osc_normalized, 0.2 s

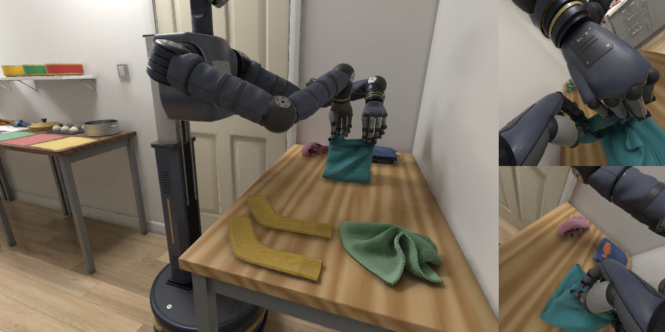R 488 128 943, -1 -21 -98, 0 98 -21, 0, tips 15 44 122, 16 59 126, 3 55 124, -13 51 122, -27 52 109. L 597 125 945, 0 -21 -98, 1 98 -21, 0, tips 17 -44 121, 19 -59 126, 4 -59 126, -13 -52 122, -28 -54 109. Base. Camera 569 -894 1172, -35 88 -32, 93 37 -2

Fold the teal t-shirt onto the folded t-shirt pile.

[0.011, 0.116, -0.062, -0.034, 0.000, 0.002, 1.00, 0.000, 0.000, 0.000, 0.000, 0.000, 0.000, 0.000, 0.000, 0.000, 0.000, 0.000, 0.000, 0.000, 0.000, 0.000, 0.006, 0.119, -0.061, -0.031, 0.009, 0.000, 1.00, 0.000, 0.000, 0.000, 0.000, 0.000, 0.000, 0.000, 0.000, 0.000, 0.000, 0.000, 0.000, 0.000, 0.000, 0.000, 0.000, 0.000, 0.000]
